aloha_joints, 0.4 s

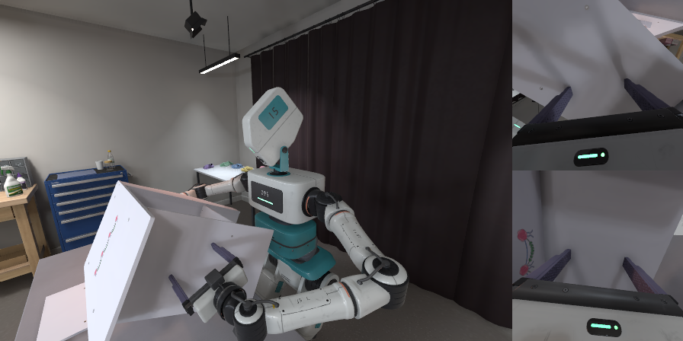R joints 65 53 -66 73 -14 76 -29, 516 -153 312, -5 100 1, 46 3 -89, 127. L joints 74 59 -81 88 -7 59 103, 505 113 315, 4 -100 -3, 95 5 -31, 127. Torso joints 315. Base. Camera 682 658 703, -58 -78 -22, -80 60 -3
[1.293, 1.027, -1.414, 1.533, -0.126, 1.029, 1.797, 0.99, 1.135, 0.933, -1.157, 1.279, -0.244, 1.323, -0.508, 0.99, 0.315, 0.000, 0.000, 0.000]

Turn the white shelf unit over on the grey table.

[1.211, 0.958, -1.469, 1.426, -0.069, 1.060, 1.895, 1.00, 1.078, 0.851, -1.228, 1.260, -0.237, 1.237, -0.360, 1.00, 0.317, 0.000, 0.000, 0.000]
